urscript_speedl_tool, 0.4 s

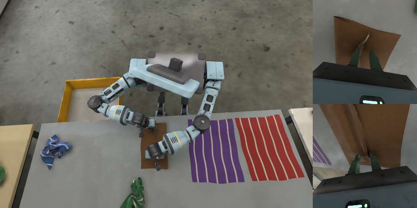R -79 1170 391, 39 92 0, -92 39 1, 28. L -69 1170 193, -5 100 0, -100 -5 -2, 28. Base. Camera 2000, -4 89 45, 100 5 0

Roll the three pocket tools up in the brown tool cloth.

speedl(in_tool([0.002, 0.014, -0.058, -0.31, 0.00, 0.00]), a=5) # right
rq_move(178) # right
speedl(in_tool([0.002, 0.040, -0.041, -0.23, 0.00, 0.00]), a=5) # left
rq_move(177) # left
set_base([0.000, 0.000, 0.000])
